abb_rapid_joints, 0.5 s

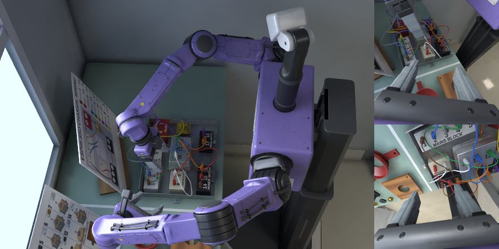R joints 115 -9 64 64 114 104 32, 426 115 209, -37 3 -93, -9 -100 0, 68. L joints 148 43 1 93 38 -105 84, 427 291 238, -35 -74 -57, -91 42 0, 70. Torso joints 701. Base. Camera 164 906 1624, 11 -55 -83, -99 -15 -3
T_ROB_R: MoveAbsJ [114.5,-9.1,64.0,63.6,113.6,103.7,32.4], vmax, fine, tool0;
T_ROB_R: g_MoveTo 68.3;
T_ROB_L: MoveAbsJ [148.4,43.2,1.4,93.1,37.7,-104.6,84.4], vmax, fine, tool0;
T_ROB_L: g_MoveTo 69.9;
Set_torso [701.3];
Set_base [0.0,0.0,0.0];

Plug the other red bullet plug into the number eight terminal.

T_ROB_R: MoveAbsJ [115.8,-8.7,64.6,64.3,113.6,103.9,33.2], vmax, fine, tool0;
T_ROB_R: g_MoveTo 70.1;
T_ROB_L: MoveAbsJ [148.4,43.2,1.4,93.1,37.6,-104.5,84.3], vmax, fine, tool0;
Set_base [0.0,0.1,0.0];
